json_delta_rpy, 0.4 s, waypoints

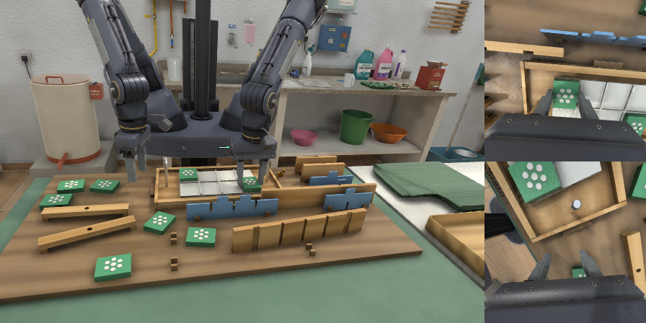R 359 -206 54, 0 0 -100, 96 -29 0, 58. L 432 90 55, 0 0 -100, 1 -100 0, 47. Base. Camera 1114 -108 452, -87 22 -43, 21 98 7

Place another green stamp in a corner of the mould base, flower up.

{"right": {"position": {"x": 1.8, "y": -8.1, "z": 1.9}}, "left": {"position": {"x": 1.9, "y": 0.2, "z": 6.6}, "rotation": {"roll": 0.0, "pitch": 0.0, "yaw": 0.7}, "grip": 0.56}, "base": {"forward": 0.0, "left": 0.1, "turn_left": 0.0}}
